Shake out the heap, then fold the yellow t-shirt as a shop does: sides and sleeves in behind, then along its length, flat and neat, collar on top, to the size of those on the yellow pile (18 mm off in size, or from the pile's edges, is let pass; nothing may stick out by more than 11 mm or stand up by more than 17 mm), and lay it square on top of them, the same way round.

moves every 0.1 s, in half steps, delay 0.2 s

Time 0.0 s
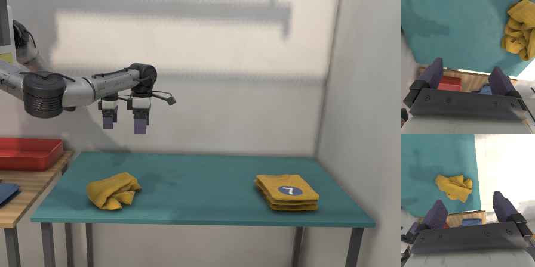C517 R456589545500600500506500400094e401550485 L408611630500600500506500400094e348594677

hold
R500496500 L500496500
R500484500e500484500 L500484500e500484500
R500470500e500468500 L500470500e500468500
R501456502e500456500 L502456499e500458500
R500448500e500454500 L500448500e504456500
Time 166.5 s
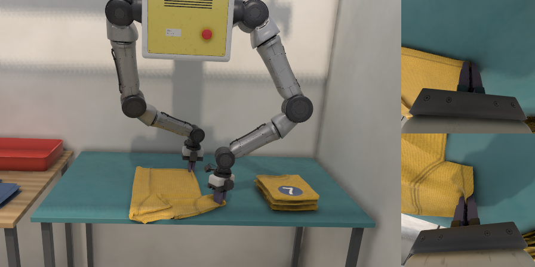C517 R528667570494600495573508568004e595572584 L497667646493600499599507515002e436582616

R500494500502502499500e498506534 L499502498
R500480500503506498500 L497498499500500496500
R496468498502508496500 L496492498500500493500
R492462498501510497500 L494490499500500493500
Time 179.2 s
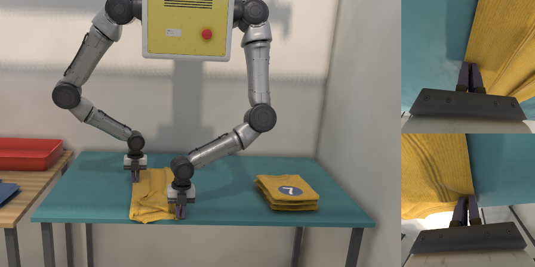C517 R492666540500600500599500513007e559579563 L439666609500600500599500513005e378569588

R500472500e513498502 L502470499
R496462500e513498502 L503462486
R490454504 L504454472
R487448501 L506448464e477482486
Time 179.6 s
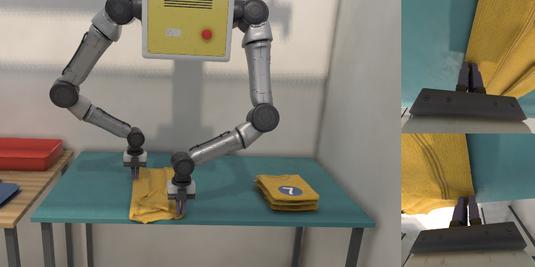C517 R492661540500600500599500513007e562579563 L439661609500600500599500513005e375567587

R488450503 L507450465
R493468504 L505468481
hold
R500500500
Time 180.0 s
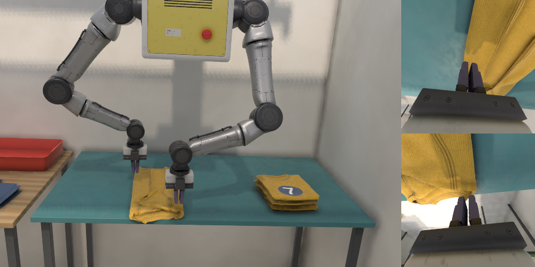C517 R489651541500600500599500513007e564578562 L440651602500600500599500513005e371564584

R500502500500502500500
R499500498
hold
hold
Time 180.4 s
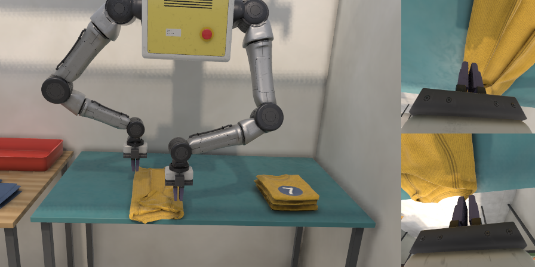C517 R489650541500600500599500512007e564578561 L440650602500600500599500513005e371564584

hold
B500505500
B499517500
B499533500
B500545500
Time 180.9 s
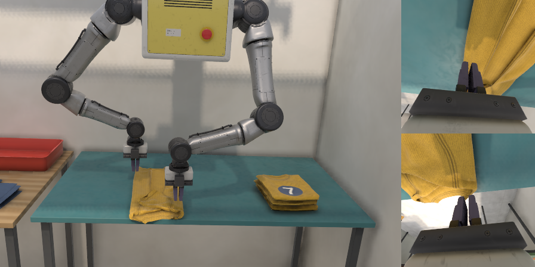C517 R488650541500600500599500512007e561578561 L440650602500600500599500513005e369564584

B500548500
B499541501
B500526501
hold
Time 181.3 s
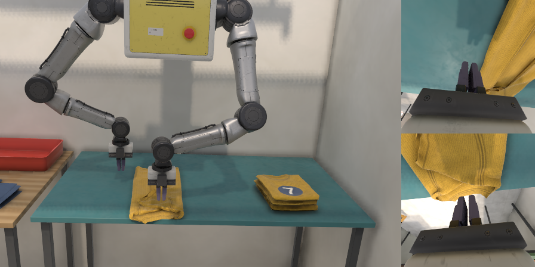C517 R469650540500600500599500512007e542578560 L420650601499600500599500513005e350564582

hold
hold
R499500498
hold
